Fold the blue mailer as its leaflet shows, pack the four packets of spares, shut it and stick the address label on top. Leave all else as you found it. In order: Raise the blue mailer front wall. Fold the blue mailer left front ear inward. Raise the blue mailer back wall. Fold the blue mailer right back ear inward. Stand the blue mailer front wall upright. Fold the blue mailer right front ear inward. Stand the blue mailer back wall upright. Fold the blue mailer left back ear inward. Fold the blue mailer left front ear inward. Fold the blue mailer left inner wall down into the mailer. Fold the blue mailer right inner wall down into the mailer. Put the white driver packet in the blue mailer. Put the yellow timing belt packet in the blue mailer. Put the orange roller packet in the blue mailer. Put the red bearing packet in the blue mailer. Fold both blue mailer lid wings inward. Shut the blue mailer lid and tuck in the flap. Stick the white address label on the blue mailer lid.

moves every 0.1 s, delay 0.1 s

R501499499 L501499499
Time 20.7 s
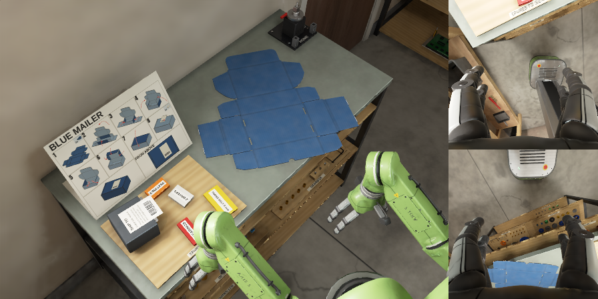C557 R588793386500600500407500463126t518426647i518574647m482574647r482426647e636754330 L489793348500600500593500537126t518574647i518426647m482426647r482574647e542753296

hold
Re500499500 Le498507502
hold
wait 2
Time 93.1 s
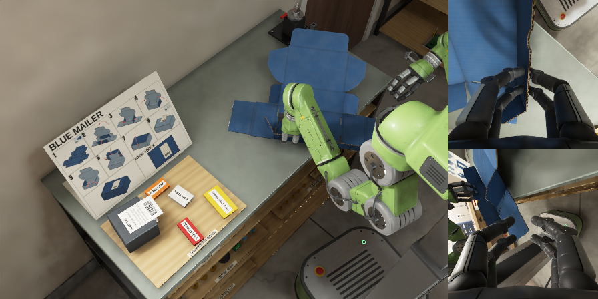C557 R653820519433564462554577535026t518479647i518521646m482521647r482479647e682764468 L553824475503599511482512402000t518508645i518495645m482495645r482508646e584787404

Re500501500 L510497507489491502500e498479518
L512498505491489501500
L512499503493487500500
L513501501495486500500i500528482
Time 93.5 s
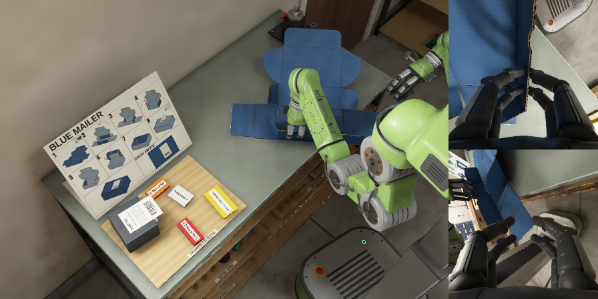C557 R653820519433564462554577535026t518479647i518521646m482521647r482479647e682764468 L557823479500600496495496400000t518509645i518496645m482495645r482508645e583779411

L513499501496486500500
L514499501497486500500
L513499501498486500500
L514500501499485499500
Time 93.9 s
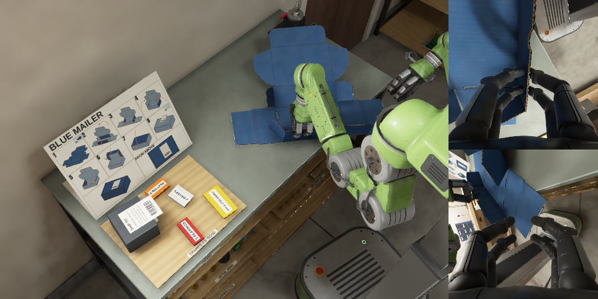C557 R653820519433564462554577535026t518479647i518521646m482521647r482479647e682765468 L562823479501599489514489402000t518509645i518496645m482495645r482508645e584775414

L514500501499485499500
L514500502499485500500
L514500502499485500500
L514500502499485499500
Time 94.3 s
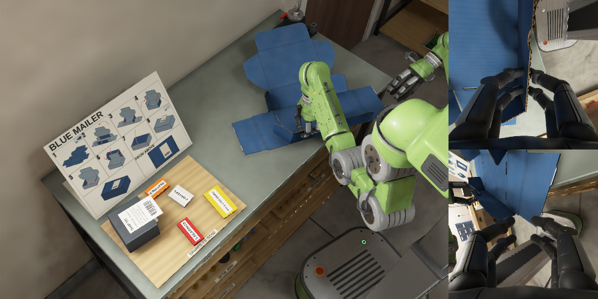C557 R653820519433564462554577535026t518479647i518521646m482521647r482479647e682765468 L568823480504599488535488407000t518509645i518496645m482495645r482508645e585773414

L514500502499486499500
L509500501
L503500500500497500500
hold
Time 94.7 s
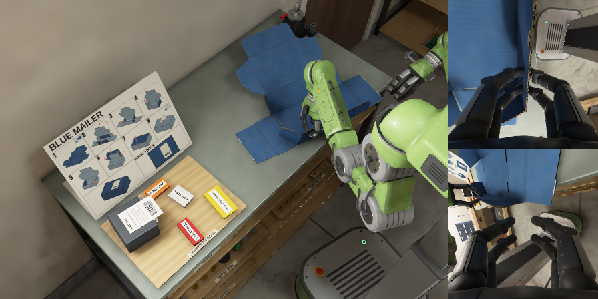C557 R653820519433564462554577535026t518479647i518521646m482521647r482479647e682765468 L574823482507599488550486415000t518509645i518496645m482495645r482508645e586771414

hold
R488511488501501500500e495517486 Le500499501
R476523477502501501500
R468525470502501501500
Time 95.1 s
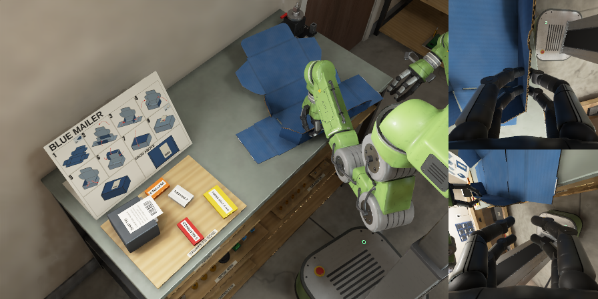C557 R652822518433564463554576536026t518479647i518521646m482521647r482479647e681767466 L574823482507599489551487415000t518509645i518496645m482495645r482508645e586771414

R465517473
R465509479501500501500
R466503489
R470499506 L500500499
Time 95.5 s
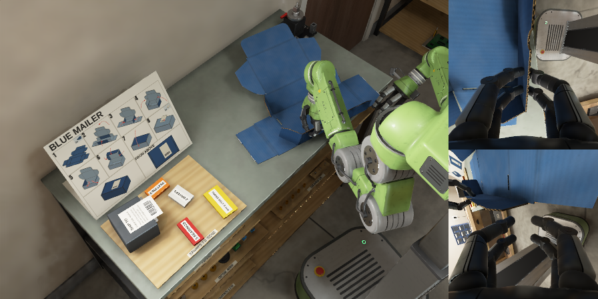C557 R638830507432565465553576537026t518479647i518521646m482521647r482479647e677775454 L574823482507599489551487415000t518509645i518496645m482495645r482508645e586771414

R473497520
R472496526
R468496523 Lm500528482r500469480
R466497515501500500500
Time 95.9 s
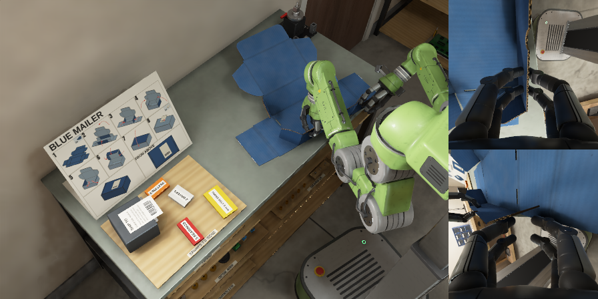C557 R625829513432564464553577537025t518480647i518521646m482521647r482479647e675776460 L574823482507599489551487415000t518508645i518495645m482496645r482509646e586771414

R467497506501498500500t501498500
R468498496501494500500
R470498489501491500500
R474500483501490499500
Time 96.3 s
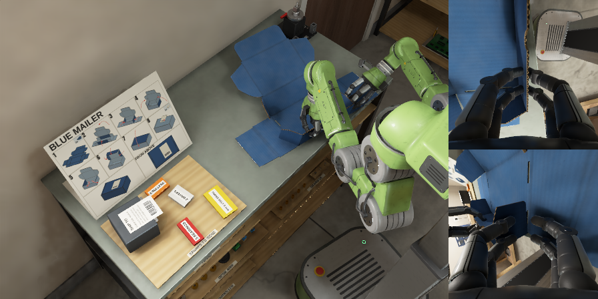C557 R612828517434564461551576540026t519479646i518521646m482521647r482483645e670775467 L574823482507599489551487415000t518507645i518494645m482496645r482509646e586771414

R479500480501492499500r500493502
R485500478500494500500t500501500r500493502
R491500479500496500500
R497500486r500496501
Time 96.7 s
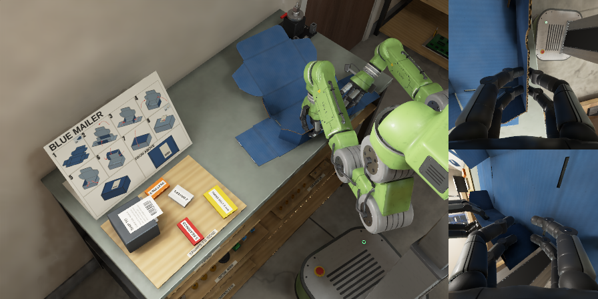C557 R603829510440565454547576546026t519478647i518521646m482521647r482480646e667775467 L574823481507599489551487415000t518508645i518495645m482496645r482509645e586770414

R500500496500500500500 Li500527484m500528483
R503500512500503501500
R508499525500506501500r500496501
R521499529500509501500
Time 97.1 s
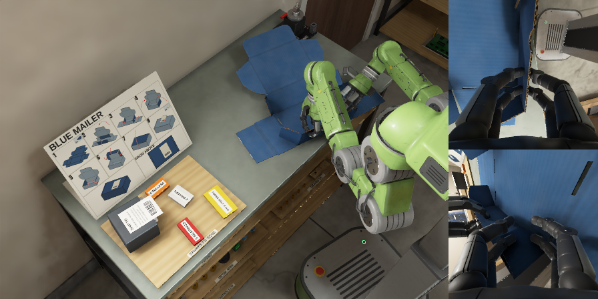C557 R602829508440565454546576546026t519479647i518521646m482521647r482477647e667775466 L574823481507599489550487415000t518509645i518496645m482495645r482508645e586771414

R533499526500511500500r500499500
R539498523500511500500r500501500
R539496525500512500500r500503499
R536494533500514501500
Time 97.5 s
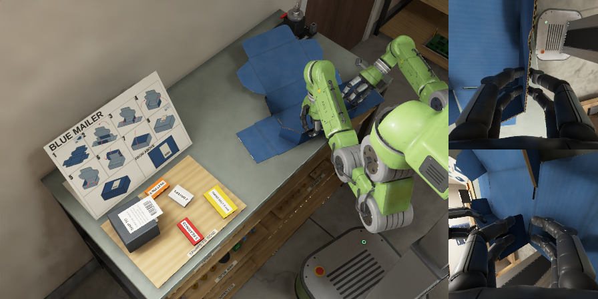C557 R613828520433564462552576539025t519479647i518521646m482521647r482476647e670774469 L574823482507599488550486415000t518509645i518496645m482495645r482508645e586770414

R531491539502514502500t500497500i500503500m500503500r500500499
R516492535509504505500t500496500i500504500m500504500r500498500
R501494525516491508500t500497500i500502500m500503500
R489497515520482509500t500495500i500505500m500505500r500495500
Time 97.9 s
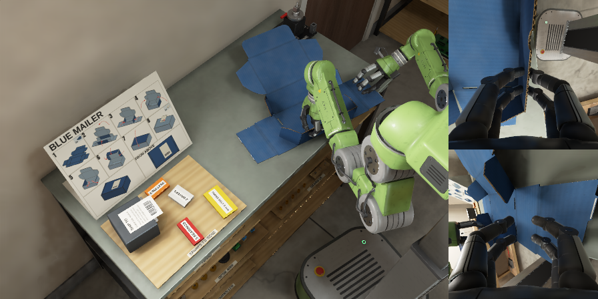C557 R625826535426562476554577534030t519477647i518523647m482523647r482477646e675773474 L574823482507599489551487415000t518509645i518496645m482495645r482508645e586771414

R483498509522479509500t500498500i500503500m500503500r500497500
R481499507522478509500t500493500i500507500m500507500r500493500
R481499506521478509500t500498500i500502500m500502500r500497500
R482499506521478509500t500493500i500507500m500507500r500493500
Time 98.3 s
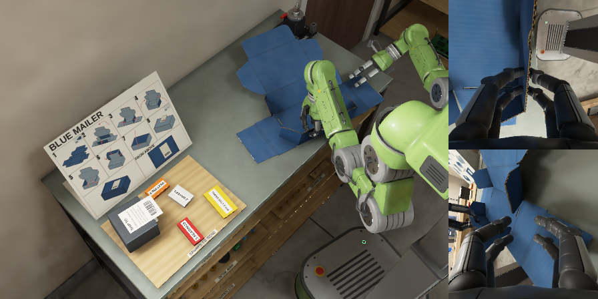C557 R619825540425560472529568568038t519473647i518527647m482527647r482473647e673775482 L574823482507599489551487415000t518509645i518496645m482495645r482508645e586770414

R482499506522478509500t500498500i500502500m500502500r500498500
R482499507522478509500t500493500i500508500m500507500r500493500
R483499506520480508500t500494500m500506500r500494500
R489499503513487505500i500506500m500506500r500494500
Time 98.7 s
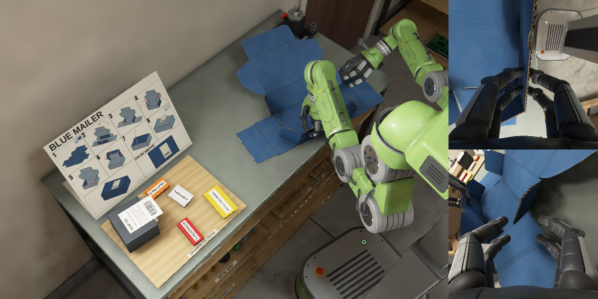C557 R612825543427560466495545589049t519467647i518532647m482532647r482468647e669775489 L574823482507599489551487415000t518509645i518496645m482495645r482508645e586770414

hold
hold
hold
hold
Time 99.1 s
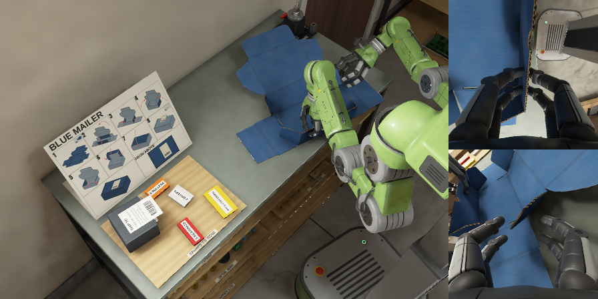C557 R609825544429560465483534593060t519462647i518538647m482538647r482462647e667774491 L574823482507599489551487415000t518509645i518496645m482495645r482508645e586770414

hold
Rt500499500i500501500m500501500r500499500
Rt500488501i500512501m500512501r500488501
Rt500466498i500534498m500534498r500466498 Lt501478487m500529482r500470481
Rt500451489i500548490m500549490r500451490
Rt499452481i500552481m500552481r500448481
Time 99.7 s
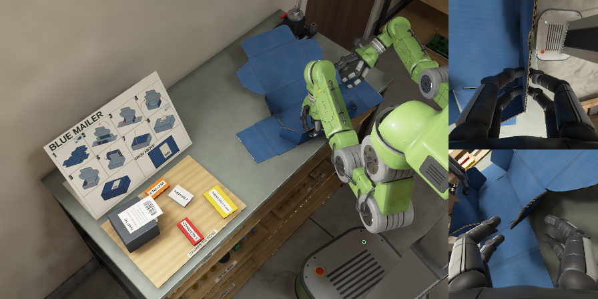C557 R609825544428560465483534593085t519449648i518550648m482550648r482450648e667774491 L574823482507599489551487415000t518509645i518496645m482495645r482508645e586770414

Rt499469483
hold
Rt500490493m500506495r500494495
Rt500495494i500502498
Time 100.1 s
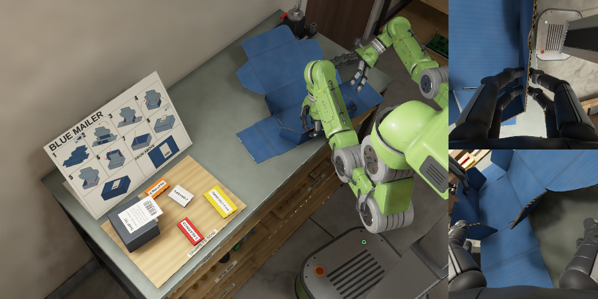C557 R609825544428560465483534593126t518405633i518600630m482600630r482400630e667774491 L574823482507599488551487415000t519509645i518496645m482495645r482508645e586770414

Rt500499497
hold
R498499498
R489498492498500501500
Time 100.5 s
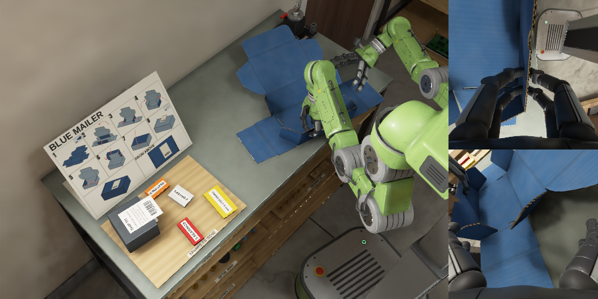C557 R609825544428560465483534593126t518400627i518601629m482601629r482400630e667774491 L574823482507599488551487415000t519509645i518496645m482495645r482508645e586770414

R481496486496500503500
R476496482496500504500
R476496482496500504500
R477496481496499504500
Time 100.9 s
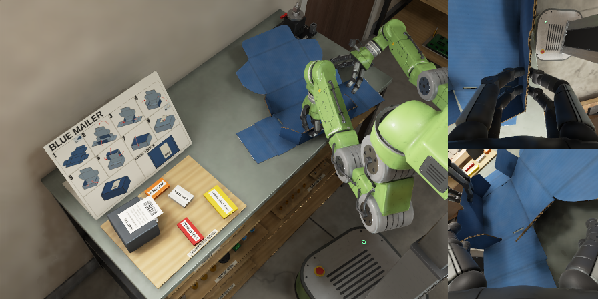C557 R603824540427557463482537591126t518400628i518601629m482601630r482400630e665775489 L574823482507599488551487415000t519509645i518496645m482495645r482508645e586770414

R480497479496498505500
R482498475497498506500
R487498473497497508500
R496494473497496510500i500502499
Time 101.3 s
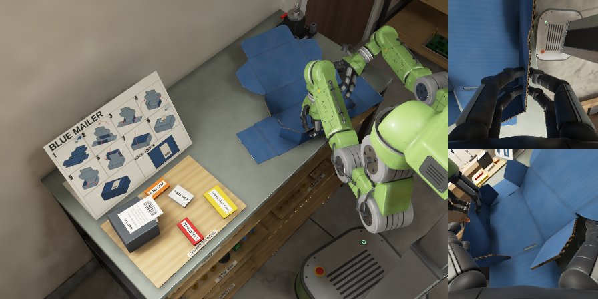C557 R594823532424550458478541589126t518400628i518601629m482601630r482400630e663777485 L574823482507599488551487415000t519509645i518496645m482495645r482508645e586770414

R505491475497495512500
R511490479498494514500
R512490484499494515500
R507494491500496510500i500495504
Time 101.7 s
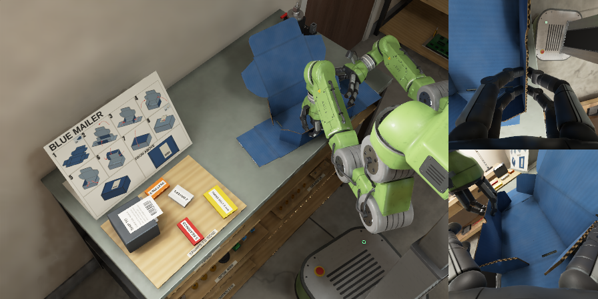C557 R595819522420536453467539586126t518400628i518607625m482601630r482400630e665780479 L574823481507599488551486415000t519508645i518495646m482496645r482508645e586770414

R502498495i500494505m500501499
Ri500494505
Ri500495503
Ri500496503 Lt499479488i500528483m500527483
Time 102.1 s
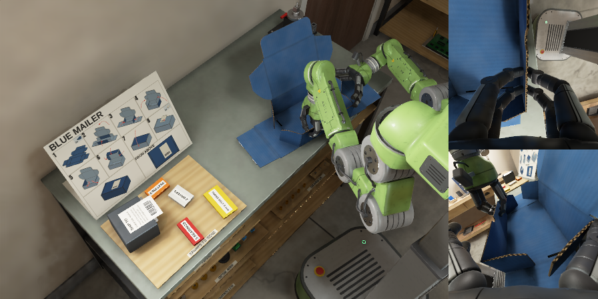C557 R597818520418529451461535585126t518400628i518603628m482602629r482400630e667780478 L574823481507599488551486415000t519508645i518495646m482496645r482509645e586770414

Ri500496503
Ri500498501
R500500498501498501500i500498501
R501503496504497504500i500499501
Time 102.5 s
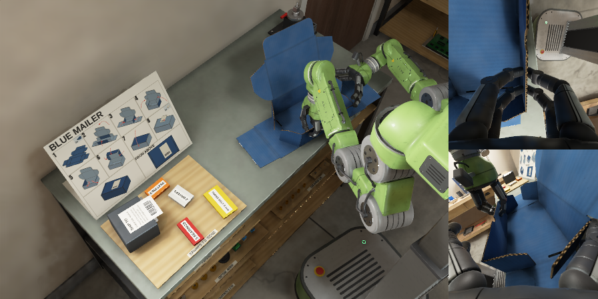C557 R597818520418529451461536585126t518400628i518601629m482602629r482400630e667780478 L574823481507599488551486415000t518508645i518495646m482496645r482509645e586770414

R502506494508497508500m500501499
R503509494510497510500
R503511494510497511500i500499501
R502514496511497512500m500501499
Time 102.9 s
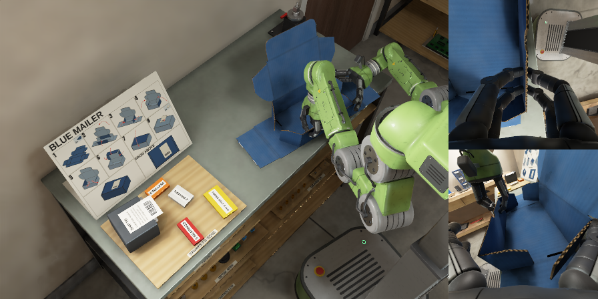C557 R598820519417526451457524587126t518400628i518602628m482602629r482400630e667782477 L574823481507599488552486415000t518508645i518495646m482496645r482509645e586770414

R501517497511497512500
R500519499512498511500 Lr500468479
R499519500511498510500
R500512499507498506500i500496503m500501500
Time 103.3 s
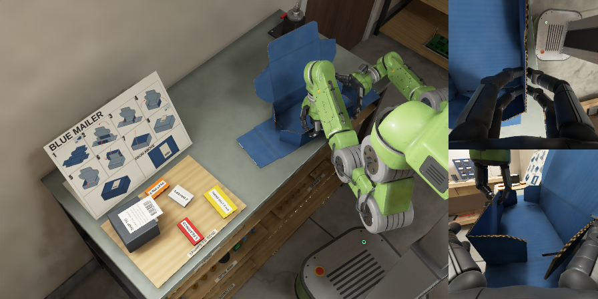C557 R598826519414519453452503588126t518400628i518604627m482602629r482400630e668786478 L573823481507599488551486415000t518508645i518495646m482496645r482509645e586770414

R500505498
hold
hold
Rm500499500
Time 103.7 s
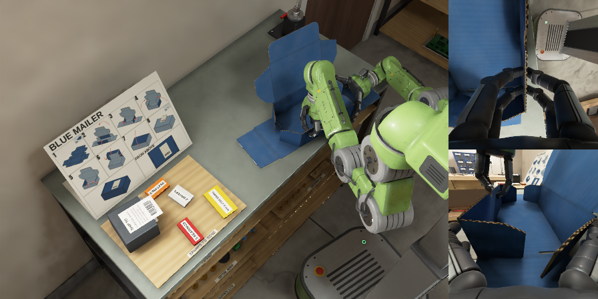C557 R598829519413517453451494587126t518400628i518602628m482603628r482400630e668787479 L574823481507599488551486415000t518508645i518495646m482496645r482509645e586770414

Rt500503503i500499501m500495503r500502502
R501501499500498499500i500496503m500497502r500503503
R502501499500496499500t500506505i500493506m500494505r500508506
R503501499500495499500t500504503
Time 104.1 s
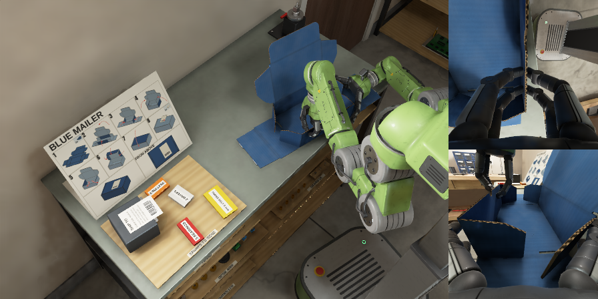C557 R598829519414517452451494587126t518402629i518603628m482599631r482401631e668787480 L574823481507599488551486415000t518508645i518495646m482496645r482509645e586770414

R503501499500496499500t500504503i500492507m500495504r500506504
R503501499500496499500t500502501i500491506
R503501499500496500500i500492506r500502501
Rm500497501
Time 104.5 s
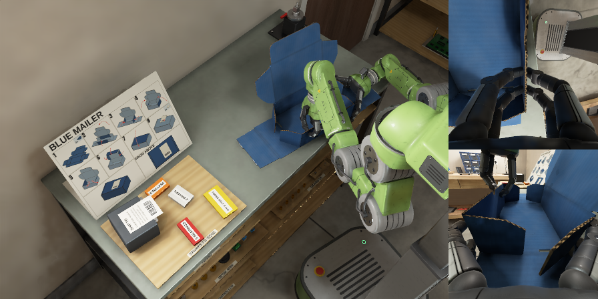C557 R599829519416517448447494585126t518407633i518601630m482596634r482408636e667785483 L574823481507599488551486415000t518508645i518495646m482496645r482509645e586770414

R501500498500498499500i500494505m500498501
hold
hold
R500501497
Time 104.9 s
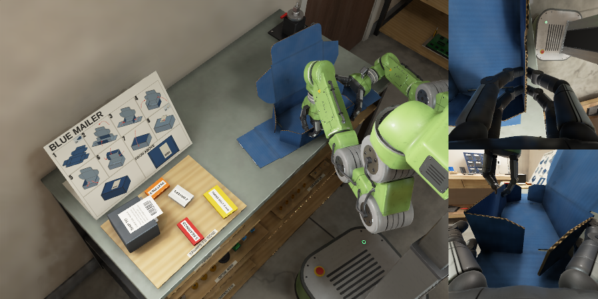C557 R600829519417517447445494583126t518407633i518600631m482595634r482409637e667784485 L574823481507599488551486415000t518508645i518495646m482496645r482509645e586770414

Lt501480489i500529482
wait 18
R499501499
R498501500
R498500500t500503503i500490506m500495503r500504502
R499500499
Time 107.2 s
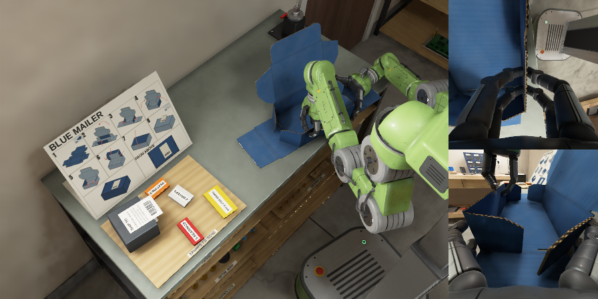C557 R600829520417517447445494583126t518407633i518600631m482595635r482409637e666784486 L574823481507599488551486415000t519508645i518495646m482496645r482509645e586770414

R500501498m500496502
R500502498
Rt500501500
Rt500502501i500493505m500497502r500504502
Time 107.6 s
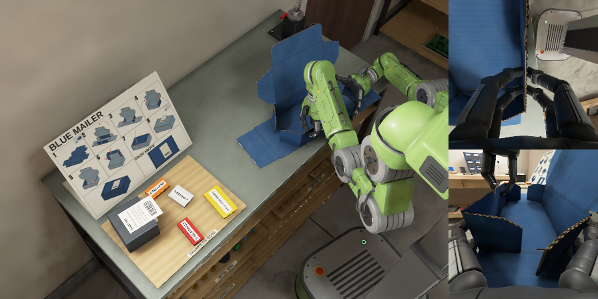C557 R600830520417517447445495583126t518410636i518595633m482591636r482411637e666784486 L574823481507599488551486415000t519508645i518495646m482496645r482509645e586770414

Rt500502501i500491506m500495503r500506503
Rt500503501i500490506m500494503r500507503
Rt500503502i500489507m500493504r500508504
Rt500503501i500489506m500492504r500509504
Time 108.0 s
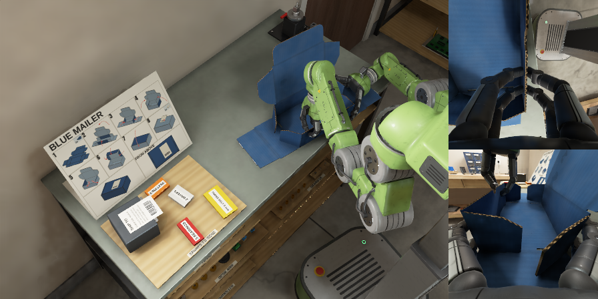C557 R600830520417517446445495583126t518413637i518593635m482590637r482412638e666784486 L574823481507599488551486415000t519508645i518495646m482496645r482509645e586770414

Rt500503502i500489506m500491505r500510505
Rt500503501i500488506m500490505r500512505 Lt500480489i500529481m500526484
Rt500504502i500487507m500489506r500513507 Lt500485493i500523487m500521489r500475486
R500502498i500487507m500488506r500515507 Lt500495498i500508496m500507497r500491496
R500503498t500505502i500485507m500487506r500516507 Lt500501500i500499500m500499500r500501500
Rt500506503i500484508m500486507r500518508 Lt500501500i500499500
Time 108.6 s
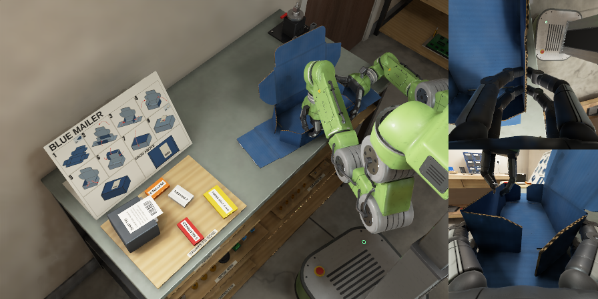C557 R600830520417517447445495583126t518416638i518589637m482588638r482412638e666784486 L574823481507599488551486415000t518508645i518495646m482495646r482509646e586770414

Rt500507503i500483508m500485507r500520508 Lt500502500i500499500m500499500r500501500
Rt500508504i500482509m500483508r500522509 Lt500502500i500498500m500498500r500501500
Rt500509504i500481509m500482508r500523509 Lt500506500i500493500m500492500r500505500
Rt500510504i500479509m500481508r500524509 Lt500510501i500485500m500485500r500511500
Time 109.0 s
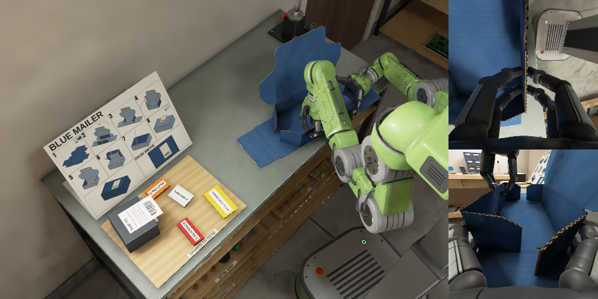C557 R600830520417517447445495583126t518416638i518589637m482587638r482412638e666784486 L574823482507599488551486415003t518511645i518492646m482493646r482511646e586770414

Ri500478510m500479509r500526510 Li500488501m500487501r500509501
Rt500511505i500477510m500478509r500528510
Rt500512505i500475510m500476509r500529510
Rt500513506i500475511r500530511 L499500499i500499500m500499500
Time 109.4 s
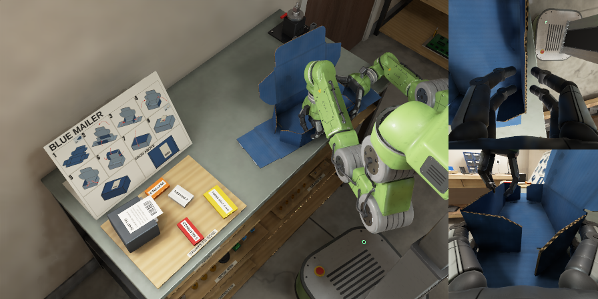C557 R600830520417517447445495583126t519416639i518588637m482587639r482413638e666784486 L574823482507599488551486415025t518520646i518480647m482480647r482520647e586771414

Rt499513505
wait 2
Re500504499 L499481499t500503500i500497500m500497500r500503500
L495465498501500499500e497484502
Re499500502 L478468494506499495500t500506500i500494500m500494500r500506500e492493495
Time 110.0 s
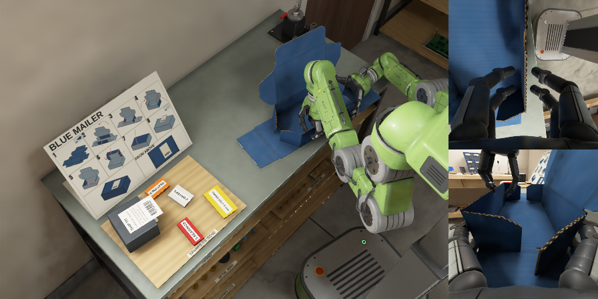C557 R600830520417517447445495583126t518416639i518588637m482586639r482413638e666785486 L574821481507599488551486415027t518521646i518479647m482479647r482521647e586769414

L459485489511498491500t500502500i500498500m500498500r500502500
L446496485514497488500t500507500i500493500m500493500r500507500
Rr500531511 L442501484516497487500t500502500i500498500m500497500r500503500
L444508487516498486500t500507500i500493500m500492500r500508500
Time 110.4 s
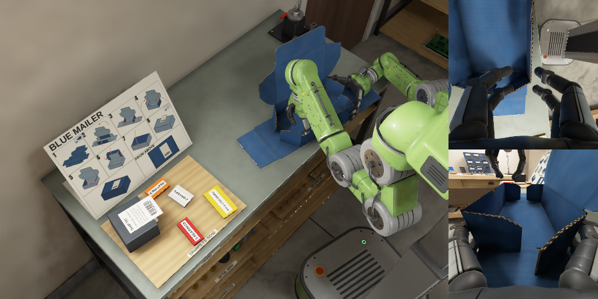C557 R600830520417517447445495583126t518417639i518588637m482586639r482413638e666785486 L560812478518598502552492415037t518526646i518474647m482474647r482526647e581769410

L448516492516498486500t500502500i500498500m500498500r500502500
L457529500514498485500t500507500i500493500m500493500r500507500
L469538508511499486500t500506500i500493500m500493500r500506500
L491532513506500492500t500506500m500494500
